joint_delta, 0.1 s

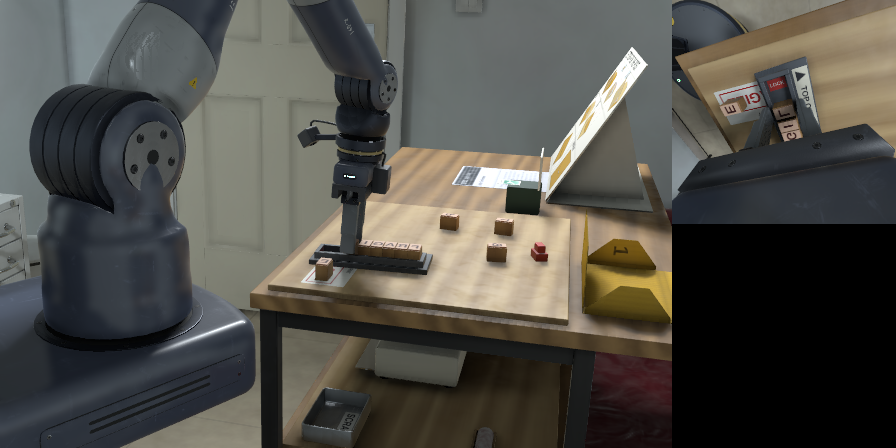R joints -9 43 93 5 45 64, 485 80 43, -4 6 -100, 86 52 -1, 37. Torso joints 511. Base. Camera -337 -685 405, 69 67 -29, 70 -71 2

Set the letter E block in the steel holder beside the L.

R500477506498507500500 B500500500
